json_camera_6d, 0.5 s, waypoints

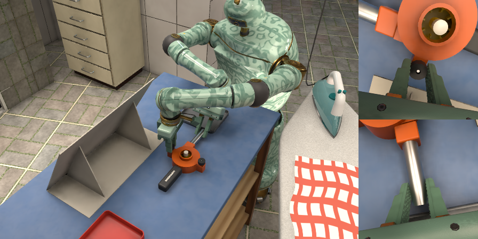R 84 52 1286, -31 93 19, -84 -36 41, 24. L -29 95 1190, 0 76 65, -40 60 -69, 23. Base. Camera 1722, 0 -76 -66
{"right": {"position": [0.084, 0.052, 1.286], "rotation": [-0.454, 0.029, -0.891, -0.837, -0.357, 0.415], "gripper": 0.024}, "left": {"position": [-0.029, 0.095, 1.190], "rotation": [0.916, 0.263, -0.304, -0.402, 0.598, -0.694], "gripper": 0.023}, "base": [0.000, 0.000, 0.000]}

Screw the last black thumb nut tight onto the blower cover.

{"right": {"position": [0.084, 0.052, 1.286], "rotation": [-0.452, 0.023, -0.892, -0.837, -0.357, 0.415], "gripper": 0.000}, "left": {"position": [-0.028, 0.096, 1.192], "rotation": [0.247, 0.632, -0.735, -0.969, 0.166, -0.183], "gripper": 0.033}, "base": [0.000, 0.000, 0.000]}
